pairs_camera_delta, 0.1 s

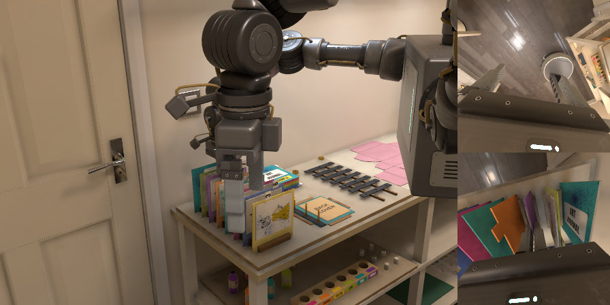R -20 83 1435, 4 93 36, -58 -27 77, 4. L 24 64 604, 4 93 35, 25 -35 90, 110. Base. Camera 1521, -4 -93 -35

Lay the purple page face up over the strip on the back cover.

R: position x=+0 y=-4 z=-2 grip=-4 | L: position x=+0 y=+0 z=+0 | base forward=+0 left=+0 turn_left=+0.0
